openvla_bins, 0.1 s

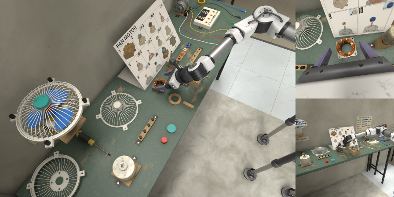R 77 -90 1017, -61 11 79, 42 -79 44, 88. Base. Camera 913, -6 -50 -87

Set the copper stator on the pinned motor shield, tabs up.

124 129 133 128 128 128 204 128 128 128
